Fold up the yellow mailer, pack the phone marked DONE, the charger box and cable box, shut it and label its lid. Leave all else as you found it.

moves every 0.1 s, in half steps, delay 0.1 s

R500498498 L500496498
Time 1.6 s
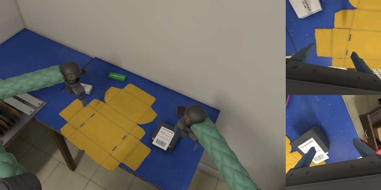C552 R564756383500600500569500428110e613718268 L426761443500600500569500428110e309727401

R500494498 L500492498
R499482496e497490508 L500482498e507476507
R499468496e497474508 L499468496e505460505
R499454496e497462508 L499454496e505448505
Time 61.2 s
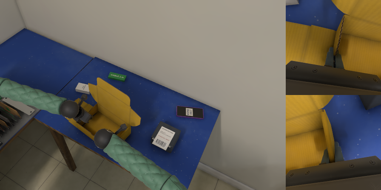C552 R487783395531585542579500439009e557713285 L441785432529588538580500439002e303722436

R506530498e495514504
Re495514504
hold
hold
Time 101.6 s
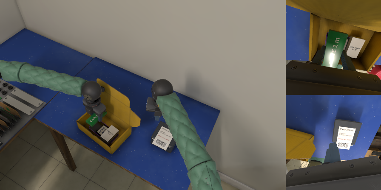C552 R529741403500600500599500486000e562689280 L453763417500600500579500439045e330707442

L499530498
L499564498e508532494
L497580500e507540492
L497574500e507538492
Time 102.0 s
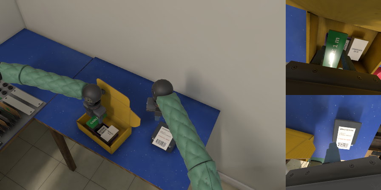C552 R530741403500600500599500486000e562689280 L454770417499600500579500439045e330710442

L498558497
L499532498502500499512
L499514498
L499504498
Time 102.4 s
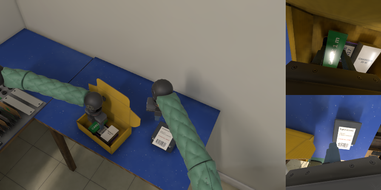C552 R530741403500600500599500486000e562689280 L453783417500600500579500439045e330716441

L499500498
hold
hold
L497450500
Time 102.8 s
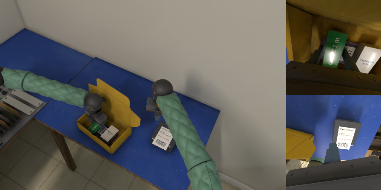C552 R530741403500600500599500486000e562689280 L453784417500600500579500439057e330716440

L499404498500500500460
L503384500500500500460e513450510
L507384502500500500460e517448509
L514384509500500500460e526450508
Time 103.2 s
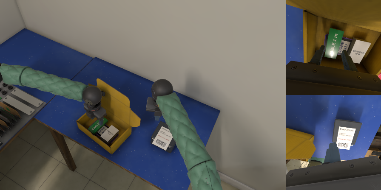C552 R529741403500600500599500486000e562689280 L454769417500600501579500439040e330710442

L521388511e532456506
L525394513e536456505
L528388517e542454503
L528390517e544452502
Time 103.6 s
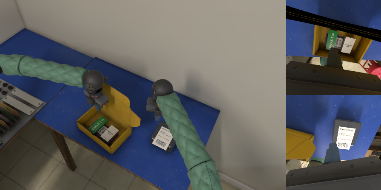C552 R530741403500600500599500486000e562689280 L458745420500600500579500439000e334698444

L529390518e543452500
L531394517e544456499
L531402521e546458498
L543432540e554470494
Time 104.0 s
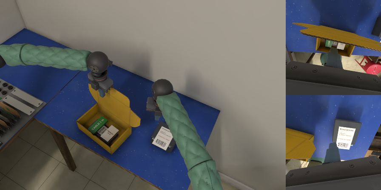C552 R530741403500600500599500486000e562688280 L465722424500600500579500439000e342687444

L553460553e562482493
L536484538
L512492516
hold
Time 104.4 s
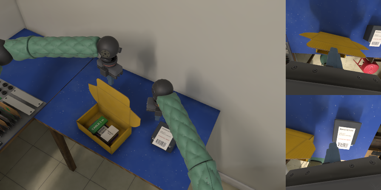C552 R530741403499600500599501486000e562688280 L474712432500600500579500439000e350681443

hold
hold
hold
L493506490
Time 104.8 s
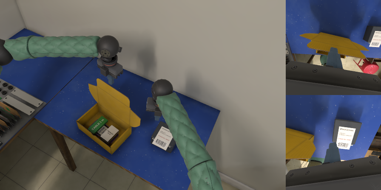C552 R529741403500600500599500486000e562688280 L474712433500600500579500439000e350681443

L486512485
L485510486
L486506488
L485508484
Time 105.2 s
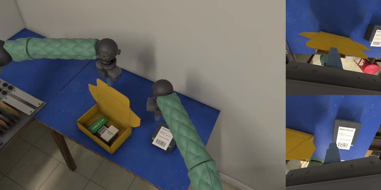C552 R530741403499600500599501486000e562688280 L473714431500600501579500439000e349682443

L484510482
L481512479
L479514479
L475518474
